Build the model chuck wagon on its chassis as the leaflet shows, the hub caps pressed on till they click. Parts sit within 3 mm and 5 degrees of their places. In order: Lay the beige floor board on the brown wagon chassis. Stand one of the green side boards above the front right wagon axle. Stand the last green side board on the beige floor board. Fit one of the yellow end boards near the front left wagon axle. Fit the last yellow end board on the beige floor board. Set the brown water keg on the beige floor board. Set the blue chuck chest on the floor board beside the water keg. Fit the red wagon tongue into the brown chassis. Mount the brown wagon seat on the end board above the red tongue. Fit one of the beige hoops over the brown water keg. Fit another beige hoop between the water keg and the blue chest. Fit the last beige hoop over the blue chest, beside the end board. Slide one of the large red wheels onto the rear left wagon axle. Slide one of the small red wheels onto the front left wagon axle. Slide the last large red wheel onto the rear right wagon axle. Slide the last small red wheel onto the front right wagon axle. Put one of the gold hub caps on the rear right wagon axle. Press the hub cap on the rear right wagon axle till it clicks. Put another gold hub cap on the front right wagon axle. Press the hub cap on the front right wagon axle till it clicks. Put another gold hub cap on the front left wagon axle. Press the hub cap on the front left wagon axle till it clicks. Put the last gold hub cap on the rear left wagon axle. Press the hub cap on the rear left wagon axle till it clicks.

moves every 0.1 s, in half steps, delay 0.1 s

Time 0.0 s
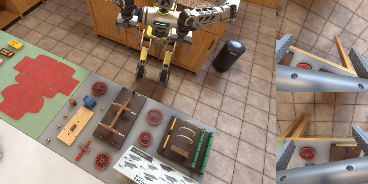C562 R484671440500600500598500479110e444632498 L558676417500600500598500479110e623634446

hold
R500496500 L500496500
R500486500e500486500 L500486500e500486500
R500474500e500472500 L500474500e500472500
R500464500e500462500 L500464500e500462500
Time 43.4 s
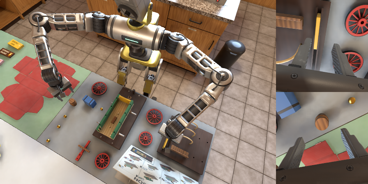C562 R392714355500600500433500426069e372637421 L542723292500600501412500548040e589643340

L506556494500492500500
L501538498
L498524499
L497512501
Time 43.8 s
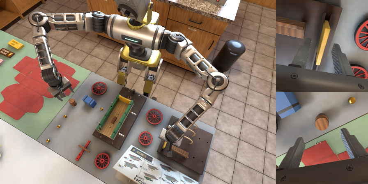C562 R392714355500600500433500426069e372636421 L543732292500600501411499545040e587647339

hold
hold
hold
L500498500500500500460
hold
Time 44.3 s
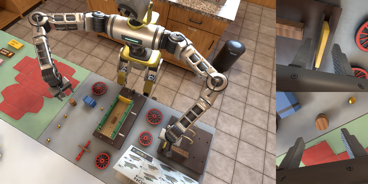C562 R392714355500600500433500426069e372636421 L542733292500600501411500545035e587647339

hold
L500500500
L500496500
L500490500
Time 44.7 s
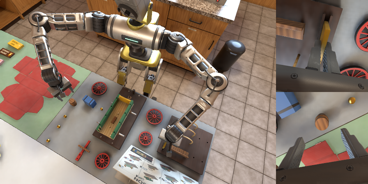C562 R392714355500600500433500426069e372636421 L543733292500600501411500545007e587647339

L493472501499506502500
L481450501497518501500
L457432504496532503500
L438422505496542503500
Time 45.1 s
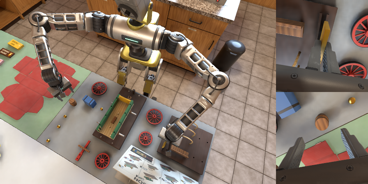C562 R392714355500600500433500426069e372636421 L540725292499600499415500553007e588643339

L417420507498552504500
L402426508499556502500
L395436509498556504500e436470475
L392440510497554505500e435472478
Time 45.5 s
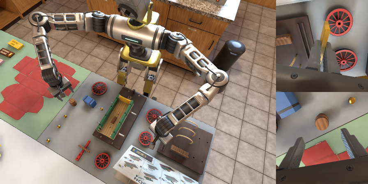C562 R392714355500600500433500426069e372637421 L520708293497600498443500582007e578637335

L390444511498554504500e429480480
L387448511498556504500e417482480
L384456512500556504500e412482486
L382458511499556506500e405488490
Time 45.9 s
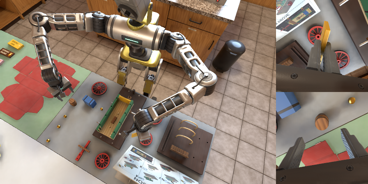C562 R392714355500600500433500426069e372637421 L496696296493600499482500598007e559633330

L382466511499556506500
L381478513500556504500
L391496512500552504500
L410516510500544504500
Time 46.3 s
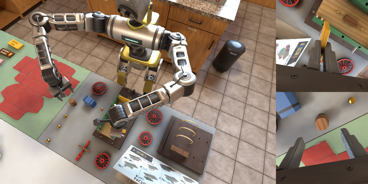C562 R392714355500600500433500426069e372637421 L469689298490599503524500597007e536634330

L439528508500532504500
L469528503501520503500
L489518499
L496508498499502502500
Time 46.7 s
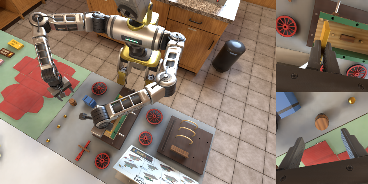C562 R392714355500600500433500426069e372637421 L458695299489599506544500590007e527639332

L500502500
hold
hold
hold
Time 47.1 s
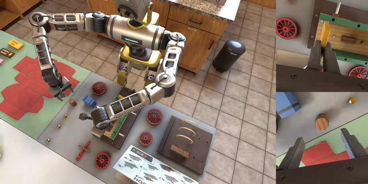C562 R392714355500600500433500426069e372637421 L458695299488599505545501589007e527639331

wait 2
L501502498
L501504498503500504500
L501508498
L498510499
L500512500
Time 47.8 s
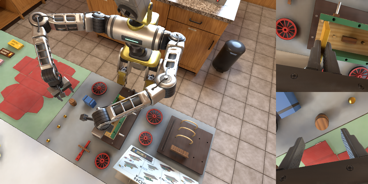C562 R392714355500600500433500426069e372637421 L458697299487599506545500589007e528640331

L503512499
L504510497
L501508498
L500508500499500497500
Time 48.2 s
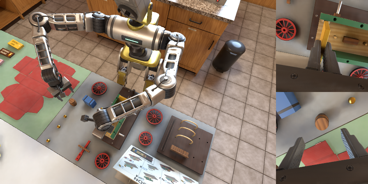C562 R392714355500600500433500426069e372637421 L458699299487599506545500589007e528641331

L499510502497500494500
L497510501496500491500
L497508501496500491500
L497508501496500491500
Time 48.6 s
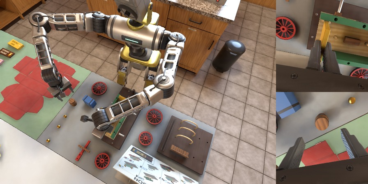C562 R392714355500600500433500426069e372637421 L458701299492600504545500589007e525641332

L497510501495500493500
L496510503497500494500
L496510503497500494500
L499510502
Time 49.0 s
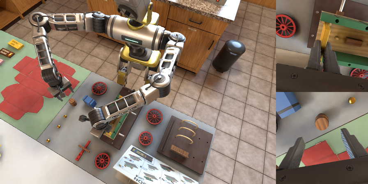C562 R392714355500600500433500426069e372637421 L457703299497600501545500589007e521642333

L500510500499500497500
L501512498
L500512500
L500510500
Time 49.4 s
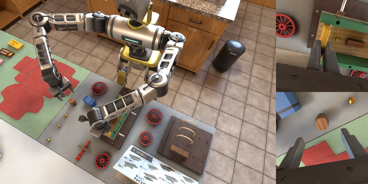C562 R392714355500600500433500426069e372637421 L457706299499600501545500589007e521643333

L500510500
L500510500
L500510500
L500510500
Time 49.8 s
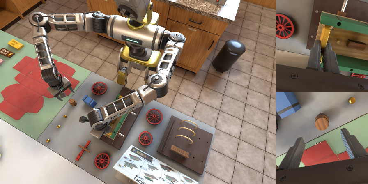C562 R392714355500600500433500426069e372637421 L457708299499600501545500589007e520644333

L500510500
L500506500
hold
hold
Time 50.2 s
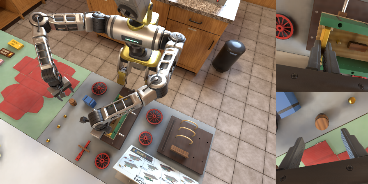C562 R392714355500600500433500426069e372637421 L457709299500600500545500589007e520645333

R500522500 L500504500500500500513
R501544503 L500502500
R502548501 L500494500
R500538500 L503482499
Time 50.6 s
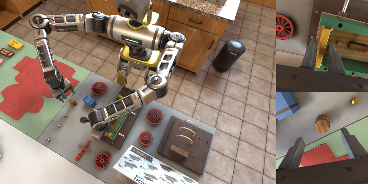C562 R392721355500600500433500426069e372640419 L457709299500600500545500589020e520644333

R500520500 L511470497
R500506500 L525462491
L552466480500502500500
L577478471500504500500
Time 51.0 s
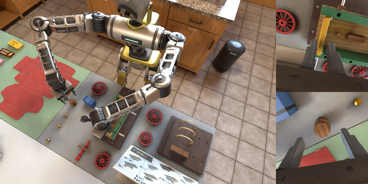C562 R392724355500600500433500426069e372641418 L464702297500600500545500589020e527640331

L594492465500504500500
L602502462500504500516
L608510461500506500500
L608514461501506498500e581502498
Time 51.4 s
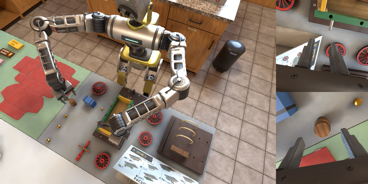C562 R392724355500600500433500426069e372641419 L486702289499600500549501587036e546639328

L608518461501504498500e572500502
L605518461500504500500
L599518465500504500500
L590518469501504498500
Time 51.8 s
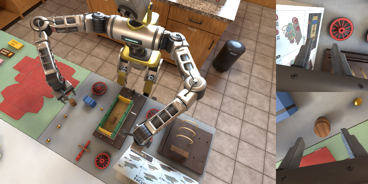C562 R392724355500600500433500426069e372641419 L509706281499600500551500586036e562640330

L566514474
L543508484
L520504493
hold
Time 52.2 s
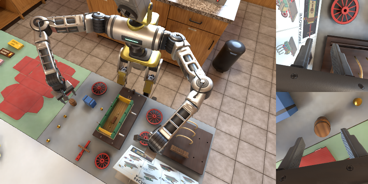C562 R392724355500600500433500426069e372641419 L520708277500600500552500585036e567642331

hold
hold
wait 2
R500502500
hold
